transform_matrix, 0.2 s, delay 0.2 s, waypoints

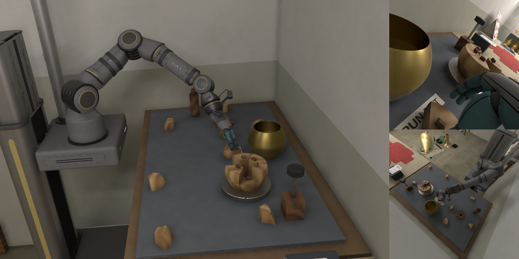R 569 -134 67, 24 0 -97, 18 -98 5, 55, tips 12 6 105, 18 73 106, 3 73 105. Base. Camera 419 -1230 694, 2 89 -46, 100 -6 -5
matrix: 0.954 0.176 0.244 0.569 0.182 -0.983 -0.003 -0.134 0.239 0.047 -0.970 0.067; gripper: 0.055; thumb: 0.012 0.006 0.105; index: 0.018 0.073 0.106; middle: 0.003 0.073 0.105
base: 0.000 0.000 0.000

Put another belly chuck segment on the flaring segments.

matrix: 0.954 0.176 0.243 0.569 0.183 -0.983 -0.003 -0.134 0.239 0.047 -0.970 0.045; thumb: 0.012 0.005 0.105; index: 0.018 0.073 0.105
